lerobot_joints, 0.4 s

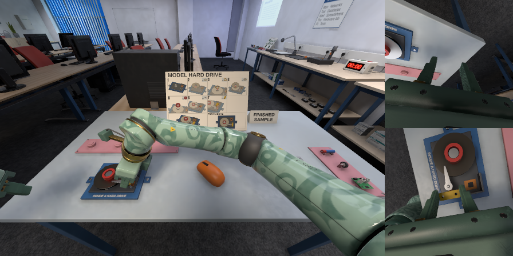R joints 87 6 -70 97 -143 101 -21, 494 114 65, 11 42 -90, 97 -26 0, 42. L joints 145 79 -121 133 -134 100 -160, 478 361 123, 40 14 -91, 1 99 15, 48. Torso joints 184. Base. Camera 223 -22 429, 77 -20 -61, -26 -97 0
{"right_j1.pos": 87.2, "right_j2.pos": 5.6, "right_j3.pos": -70.4, "right_j4.pos": 96.8, "right_j5.pos": -143.1, "right_j6.pos": 100.9, "right_j7.pos": -21.5, "right_grip.pos": 38, "left_j1.pos": 145.1, "left_j2.pos": 78.5, "left_j3.pos": -120.7, "left_j4.pos": 132.6, "left_j5.pos": -133.6, "left_j6.pos": 99.6, "left_j7.pos": -159.7, "left_grip.pos": 44, "t1.pos": 184.0, "forward.pos": 0.0, "left.pos": 0.0, "turn_left.pos": 0.0}

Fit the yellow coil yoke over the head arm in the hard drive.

{"right_j1.pos": 86.6, "right_j2.pos": 5.8, "right_j3.pos": -70.7, "right_j4.pos": 96.9, "right_j5.pos": -143.2, "right_j6.pos": 100.3, "right_j7.pos": -21.7, "right_grip.pos": 34, "left_j1.pos": 145.1, "left_j2.pos": 78.5, "left_j3.pos": -120.7, "left_j4.pos": 132.6, "left_j5.pos": -133.7, "left_j6.pos": 99.7, "left_j7.pos": -159.7, "left_grip.pos": 44, "t1.pos": 184.0, "forward.pos": 0.0, "left.pos": 0.0, "turn_left.pos": 0.0}
